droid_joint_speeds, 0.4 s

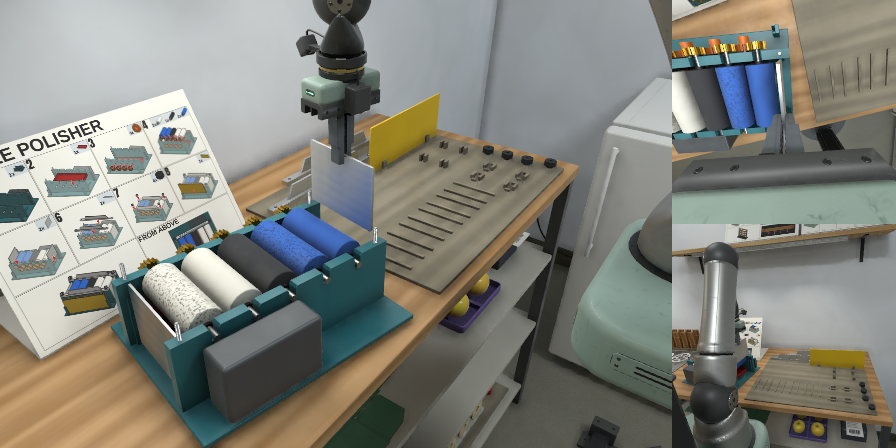R joints -2 26 26 101 -14 57 45, 509 191 1060, 0 0 -100, -20 -98 0, 4. Torso joints 573. Base. Camera 38 812 1408, 52 -68 -52, -79 -61 0

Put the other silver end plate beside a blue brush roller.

[-0.03, 0.07, -0.03, 0.05, -0.04, -0.12, 0.03, 1.00, 0.000, 0.000, 0.000, 0.000]
